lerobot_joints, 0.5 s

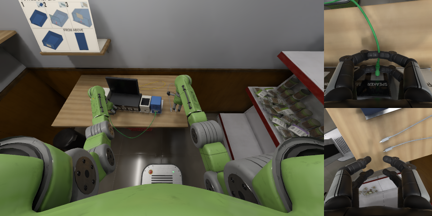R joints -10 -3 82 14 37 -113 66, 546 -116 124, 0 0 -100, 94 -33 0, 26, tips 18 -23 146, 18 19 147, -18 19 147, -18 -19 147. L joints 25 21 26 42 35 -109 -86, 549 418 30, 0 1 -100, 11 99 1, 0, tips 18 5 129, 18 -4 129, -18 -10 129, -18 10 128. Torso joints 825. Base. Camera 103 2 808, 53 0 -85, 0 -100 0
{"right_j1.pos": -9.8, "right_j2.pos": -2.8, "right_j3.pos": 81.8, "right_j4.pos": 13.9, "right_j5.pos": 37.4, "right_j6.pos": -113.3, "right_j7.pos": 66.2, "right_grip.pos": 20, "right_thumb_x.pos": 18.3, "right_thumb_y.pos": -22.5, "right_thumb_z.pos": 146.5, "right_index_x.pos": 18.4, "right_index_y.pos": 19.1, "right_index_z.pos": 146.7, "right_middle_x.pos": -18.4, "right_middle_y.pos": 19.0, "right_middle_z.pos": 146.7, "right_ring_x.pos": -18.4, "right_ring_y.pos": -19.1, "right_ring_z.pos": 146.5, "left_j1.pos": 25.0, "left_j2.pos": 21.5, "left_j3.pos": 26.1, "left_j4.pos": 42.4, "left_j5.pos": 34.8, "left_j6.pos": -109.2, "left_j7.pos": -86.4, "left_grip.pos": 0, "left_thumb_x.pos": 18.2, "left_thumb_y.pos": 5.4, "left_thumb_z.pos": 129.0, "left_index_x.pos": 18.4, "left_index_y.pos": -4.4, "left_index_z.pos": 128.9, "left_middle_x.pos": -18.4, "left_middle_y.pos": -10.4, "left_middle_z.pos": 129.0, "left_ring_x.pos": -18.4, "left_ring_y.pos": 9.7, "left_ring_z.pos": 128.5, "t1.pos": 825.5, "forward.pos": 0.0, "left.pos": 0.0, "turn_left.pos": 0.0}

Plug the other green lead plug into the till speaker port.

{"right_j1.pos": -9.7, "right_j2.pos": -2.4, "right_j3.pos": 81.4, "right_j4.pos": 13.7, "right_j5.pos": 37.4, "right_j6.pos": -113.2, "right_j7.pos": 66.1, "right_grip.pos": 17, "right_thumb_x.pos": 18.3, "right_thumb_y.pos": -18.5, "right_thumb_z.pos": 146.5, "right_index_x.pos": 18.4, "right_index_y.pos": 18.2, "right_index_z.pos": 146.9, "right_middle_x.pos": -18.4, "right_middle_y.pos": 18.8, "right_middle_z.pos": 146.8, "right_ring_x.pos": -18.4, "right_ring_y.pos": -18.2, "right_ring_z.pos": 146.7, "left_j1.pos": 24.4, "left_j2.pos": 24.7, "left_j3.pos": 24.1, "left_j4.pos": 40.0, "left_j5.pos": 34.0, "left_j6.pos": -107.6, "left_j7.pos": -86.5, "left_grip.pos": 0, "left_thumb_x.pos": 18.3, "left_thumb_y.pos": -9.8, "left_thumb_z.pos": 117.1, "left_index_x.pos": 18.4, "left_index_y.pos": 18.0, "left_index_z.pos": 111.4, "left_middle_x.pos": -18.4, "left_middle_y.pos": 13.6, "left_middle_z.pos": 111.3, "left_ring_x.pos": -18.4, "left_ring_y.pos": -13.9, "left_ring_z.pos": 111.7, "t1.pos": 825.5, "forward.pos": -0.1, "left.pos": 0.0, "turn_left.pos": 0.0}
